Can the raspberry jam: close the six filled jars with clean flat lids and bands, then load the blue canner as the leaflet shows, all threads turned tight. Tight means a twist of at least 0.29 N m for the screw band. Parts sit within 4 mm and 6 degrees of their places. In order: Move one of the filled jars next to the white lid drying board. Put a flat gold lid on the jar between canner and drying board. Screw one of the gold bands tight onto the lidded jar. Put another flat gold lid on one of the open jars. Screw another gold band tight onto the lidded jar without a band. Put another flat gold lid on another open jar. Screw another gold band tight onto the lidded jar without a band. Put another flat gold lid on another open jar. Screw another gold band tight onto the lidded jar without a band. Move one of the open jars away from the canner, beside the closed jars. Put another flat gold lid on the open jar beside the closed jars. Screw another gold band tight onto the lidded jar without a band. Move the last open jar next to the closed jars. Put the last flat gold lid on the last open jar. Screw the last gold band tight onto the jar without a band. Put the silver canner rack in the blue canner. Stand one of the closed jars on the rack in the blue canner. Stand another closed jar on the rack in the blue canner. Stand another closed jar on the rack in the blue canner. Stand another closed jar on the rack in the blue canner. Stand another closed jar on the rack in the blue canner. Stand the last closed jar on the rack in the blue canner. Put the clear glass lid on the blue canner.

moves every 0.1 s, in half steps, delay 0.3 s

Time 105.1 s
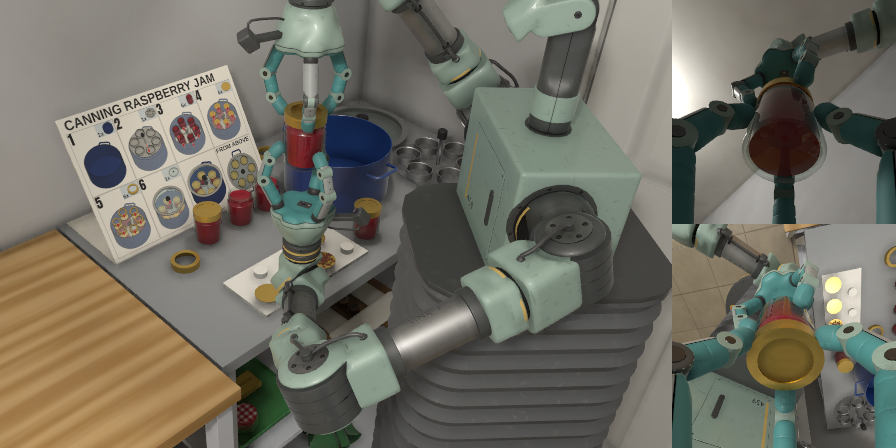C536 R495608468500600499499501600052t500467646i530517646m471518646e518570532 L495624468500400500539500592051t500533646i528484646m469483646e505668400

R504498504501630499500i473489489m524486489
R506498503500630500500
R506498503500628500500
R506498503500628500500
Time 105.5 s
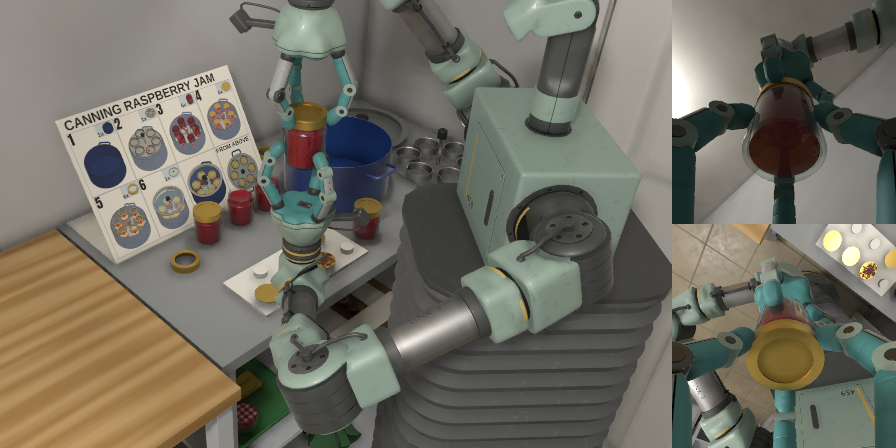C536 R495609468500600499571500570052t500467646i530517646m471518646e518570532 L495624468500400500539500592051t500533646i528484646m469483646e505668400

R504500501500628500500
R504500501500622500500
R504500501500604500500
R504498501500582500500
